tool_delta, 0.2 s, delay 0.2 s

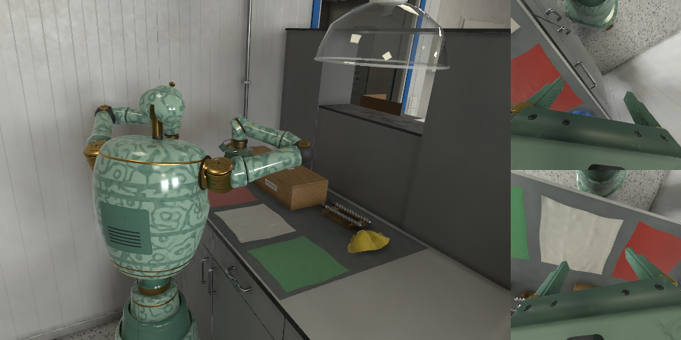R -46 537 1406, 0 100 1, -83 0 55, 103. L -358 574 1570, 0 100 0, -96 0 28, 110. Base. Camera 1644, 2 34 94, 100 -5 0

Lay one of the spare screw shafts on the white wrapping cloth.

R474452499501499528496 L500500500 B500500500
